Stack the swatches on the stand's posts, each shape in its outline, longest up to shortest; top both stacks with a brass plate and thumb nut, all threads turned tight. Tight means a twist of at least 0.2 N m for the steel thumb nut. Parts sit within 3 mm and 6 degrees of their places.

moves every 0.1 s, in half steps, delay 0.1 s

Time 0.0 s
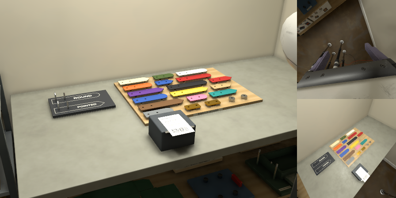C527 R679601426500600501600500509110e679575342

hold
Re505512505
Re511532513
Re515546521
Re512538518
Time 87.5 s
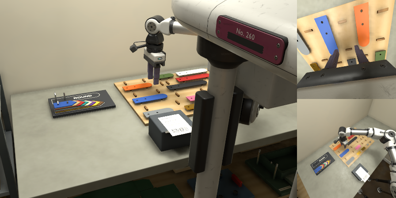C527 R511641562498600499463500593050e587583513

R600502545
R592506542501500498500e540504482
R580512535e531504486
R554518523e519502491
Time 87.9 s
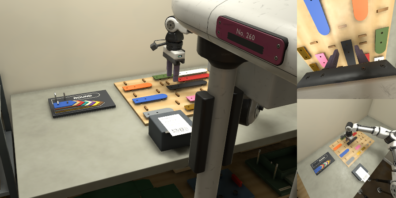C527 R530642570499600500463500593050e596584509

R530522512501500498500e509508496
R509514505
hold
R500500500
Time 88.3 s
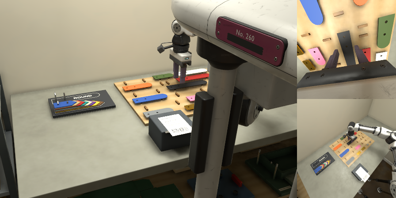C527 R533645572500600500463500593050e597585508

hold
R500502500
R500512500
R500524500
R499530502
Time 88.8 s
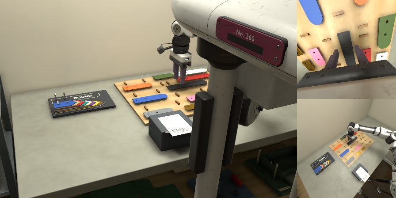C527 R534648572500600500463500593050e598587508

R500530500
R500524500
R500514500
R500506500
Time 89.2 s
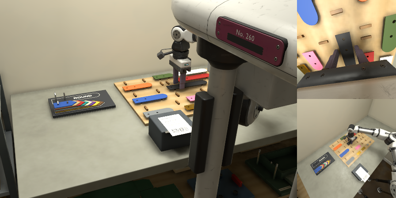C527 R533653572500600500463500593050e598590509

hold
hold
R500500500500500500480
hold
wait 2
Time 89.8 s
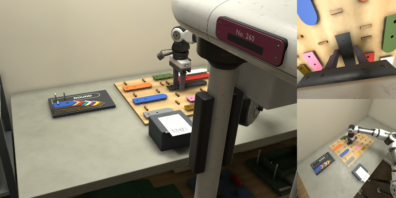C527 R533653572500600500463500593048e598590509

hold
hold
R500498500
R500488500
R498474499
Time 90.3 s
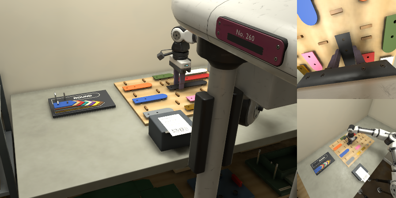C527 R533653572500600500463500593039e598589509

R492456500e494472500
R478444496e487468503
R453452489e472474511
R427474479e460484516
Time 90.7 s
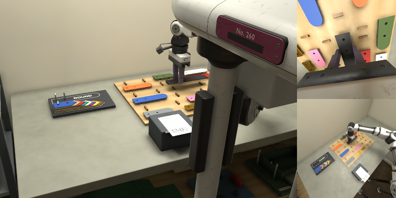C527 R530643572500600500463500593039e595584509

R407490476e446490522
R397498473e439498524
R395500473e433500525
R395500473e429498522
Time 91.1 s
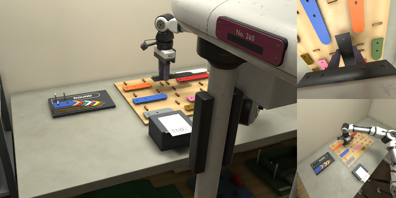C527 R511641566500600500463500593039e582583514

R395500473e428502519
R395500473e422502518
R395500473e417498514
R395500473
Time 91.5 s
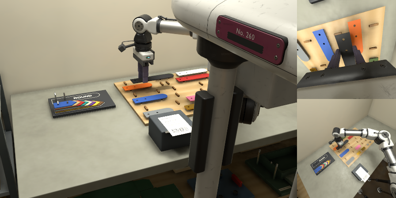C527 R489641561500600500463500593039e566583518

R395500473
R394500472
R394500472e405500496
R394500472502500501500e405496490
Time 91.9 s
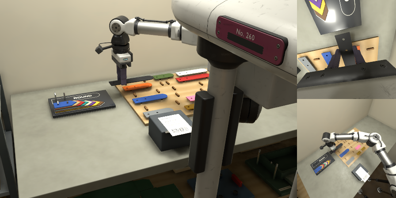C527 R467641555500600499463501593039e547584518

R395498475e402500485
R395500473e398506480
R395502473
R395500473
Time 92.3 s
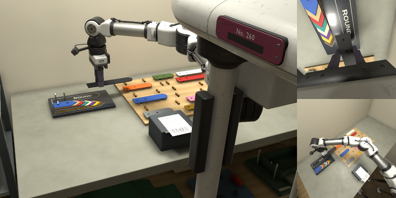C527 R445641549500600500463500593039e526585514

R397498475
R403500475
R417502479502502501500
R433504485
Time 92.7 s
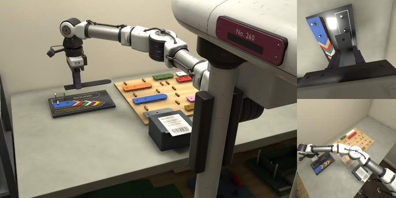C527 R425641544500600499463501593039e504588503

R455506490
R475508493
R490506499
hold
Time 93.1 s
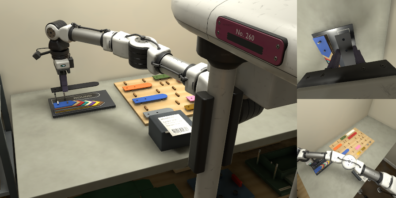C527 R417643542500600500464500593039e494590496

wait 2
R500500500
R500504500
R500510500
R500512500
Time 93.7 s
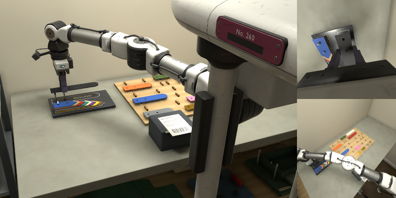C527 R416643542500600500464500593039e494590496

R500510500
R500510500
R500510500
R500510500
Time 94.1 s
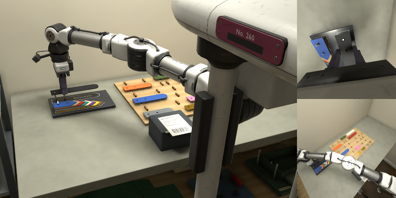C527 R416646542500600500464500593039e495592496

R500510500
R500512500
R500512500
R500510500
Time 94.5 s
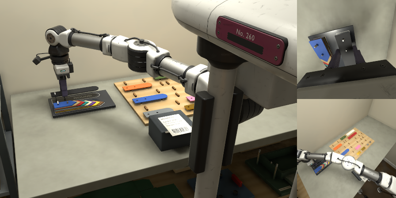C527 R416648542500600500464500593039e495593497

R500510500
R500510500
R500510500
R500510500
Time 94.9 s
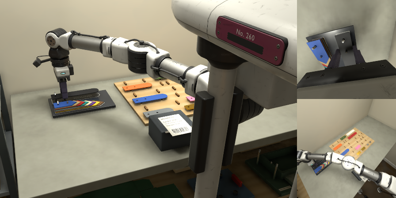C527 R416650542500600500464500593039e495594497

R500510500
R500510500
R500510500
R500512500
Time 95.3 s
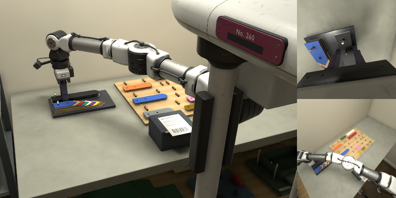C527 R416652542500600500464500593039e495595497

R500510500500500500511
Re495494495
hold
hold
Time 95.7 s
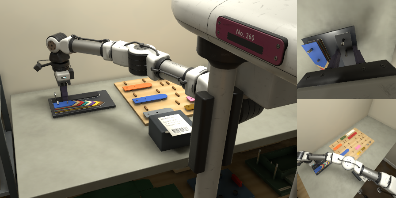C527 R416654542500600500464500593048e495595497

hold
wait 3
R500488500
R501472502
R505450504
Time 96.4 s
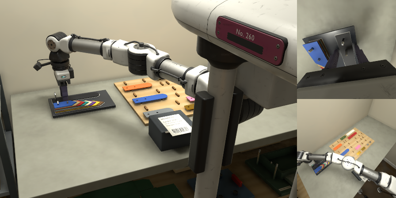C527 R416651542500600500464500593050e495594497

R515440506e516462511
R541450516e549462539
R569472528e583476561
R592488536e605484569
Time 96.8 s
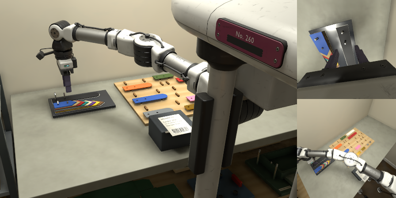C527 R424642545500600501464499593050e505588504

R601498539498500499500e606486559
R605500542
R605500542
R605500542
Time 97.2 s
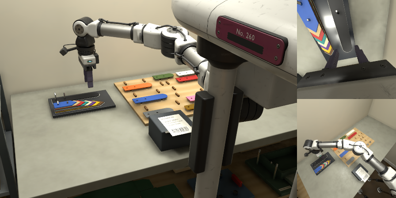C527 R445641554500600500464500593050e527586514

R605500540e593494524
R605500542e591488515
R605500542e589492510
R603500541e583500507
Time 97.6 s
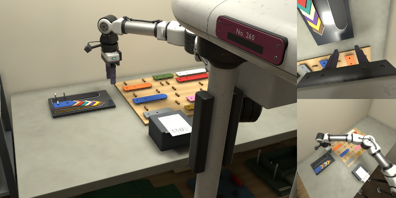C527 R467641562500600500464500593050e546584518

R603500541e578500503
R603500541e575496498
R605500542e574500496
R605500542e568500494
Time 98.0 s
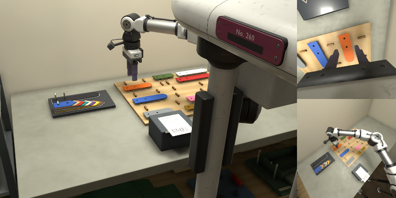C527 R489641571500600500464500593050e562584518

R605500542e565500491
R605500542500498500500e558500491
R605500542e555504490
R602500543e549502489
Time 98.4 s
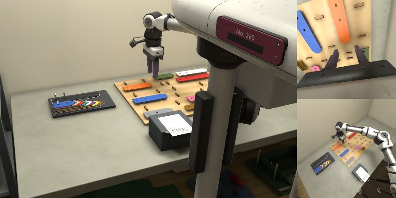C527 R511641580500600500463500593050e575585516

R603500541e542502491
R605500542e541502489
R603502541e534506491
R595506539e527510493
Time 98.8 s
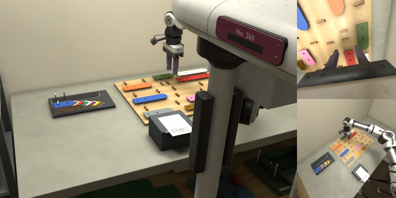C527 R532641588500600500463500593050e584585514

R582512533e520512495
R558518523e513510497
R530522512e507510498
R509516505e502508501
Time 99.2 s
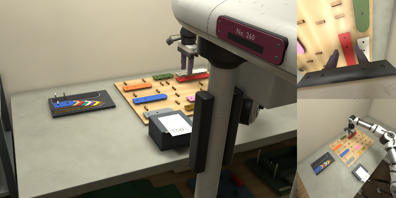C527 R545645593500600500463500593050e587588513

Re499504502
hold
hold
R500510500
R500522500
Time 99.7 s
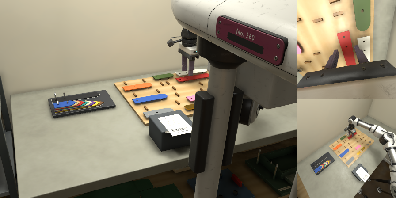C527 R545646594500600500463500593050e587588513

R500532500
R500530500
R500522500
R500512500
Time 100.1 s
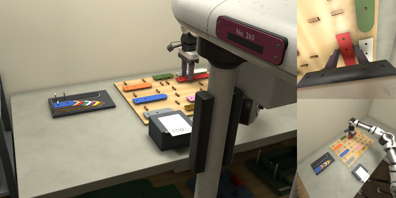C527 R545652594500600500463500593050e587592514

R500506500
hold
hold
R500500500500498500479
hold
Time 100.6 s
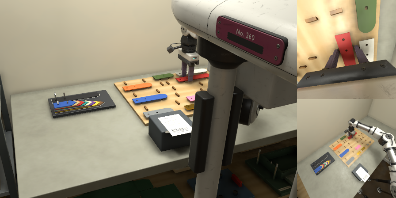C527 R545653594500600500463500593050e587592514

hold
hold
hold
hold
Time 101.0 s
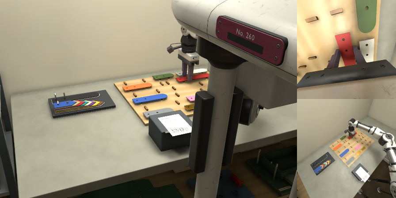C527 R545653594500600500462500593039e587592514

R500494500
R500482500e498486501
R495462496e498474499
R485444494e494468500
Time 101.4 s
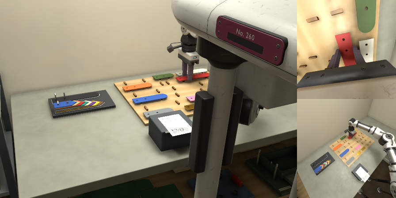C527 R545650593500600500462500593039e587590514

R464446486e489472501
R435466473e482482505
R412486465e475488508
R401496460e468494512
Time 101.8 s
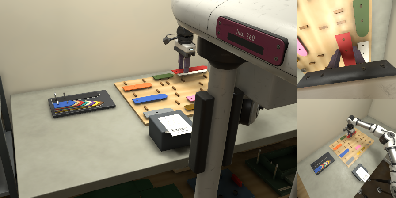C527 R535641589500600500462500593039e584585514

R397498459e464496511
R393500458e457496511
R395500458500502500500e451498513
R396500456e447498512
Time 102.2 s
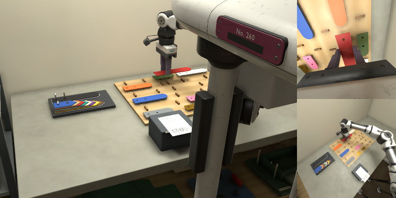C527 R514641581500600500462500593039e575584516

R396500456e443498511
R395500458499500502500e439498510
R395500458e433498508
R395502458e430500505
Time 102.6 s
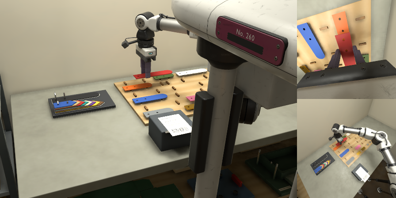C527 R492641572500600500463500593039e563584518

R395500458e424502504
R397500459e421500501
R397500459
R395500458
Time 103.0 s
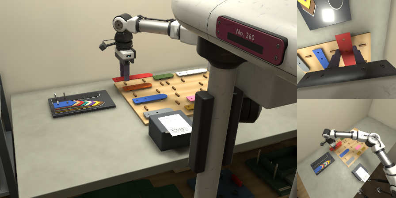C527 R470641563500600500463500593039e547584518

R395500458
R395500458e405504482
R395500458e401498474
R395498458
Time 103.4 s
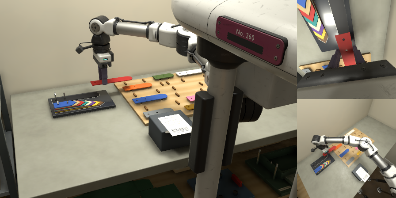C527 R448641555500600499463500593039e527585514

R397498461
R399500461
R406502463502502501500
R422504468
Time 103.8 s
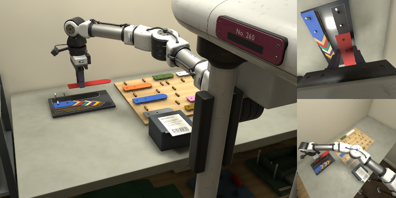C527 R427641546500600499463501593039e505588504

R444504478
R466506486
R483508495
hold
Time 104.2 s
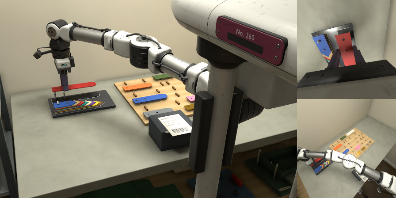C527 R417642542500600500464500593039e495590496

hold
hold
hold
R500504500
R498508499500498500500
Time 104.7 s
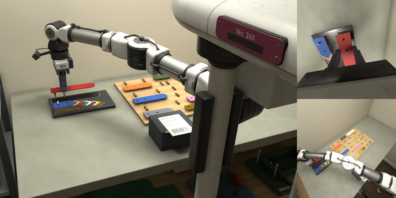C527 R416643542500600500464500593039e494590496

R498512499
R498510499
R500510500
R500512500
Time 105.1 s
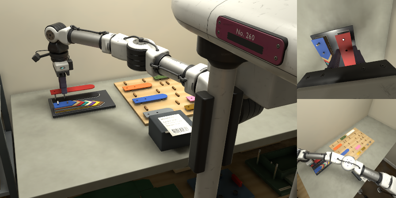C527 R416645542500600500463500593039e494591496

R500512500
R500510500
R500510500
R500514500
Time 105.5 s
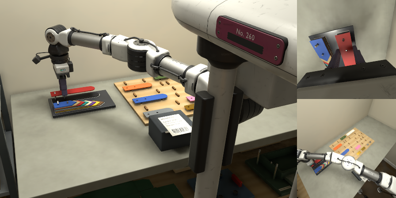C527 R416647542500600500463500593039e495592496

R500514500
R500512500
R499510502
R499510502
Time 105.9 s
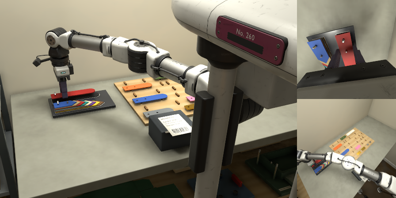C527 R416650542500600500463500593039e495594496

R500510500
R500512500
R500512500
R500510500500500500511
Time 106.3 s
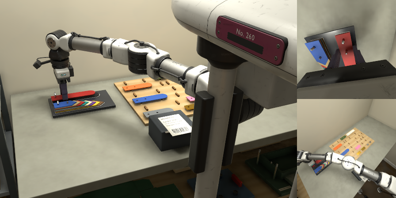C527 R416652542500600500463500593039e495595497

hold
hold
hold
R500500500
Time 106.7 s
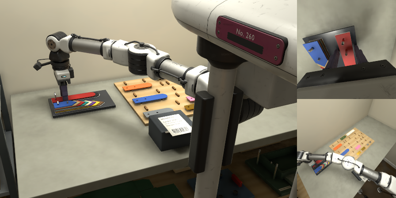C527 R416653542500600500463500593050e495595497

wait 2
R500490500
R500474500
R501450502e495468495
R509438505
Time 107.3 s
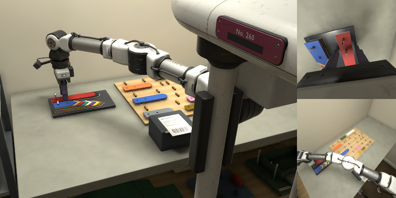C527 R416650542500600500463500593050e495592496

R531444517
R556464530
R577484542
R590496548
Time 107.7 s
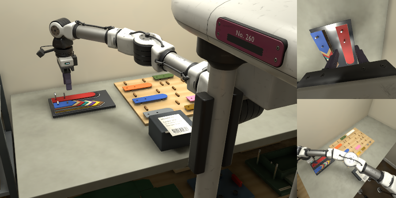C527 R424640546499600501463499593050e506587505

R596500550e594490551
R598500552e588488541
R598500552e584492534
R596500550498500499500e582498527
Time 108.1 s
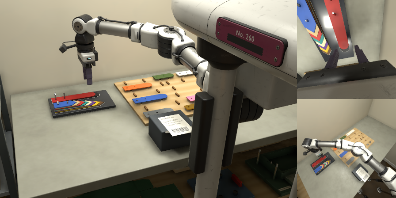C527 R444640557500600501463499593050e526585514

R596500550e577498522
R596500552e572498516
R596500552e567496513
R596500552
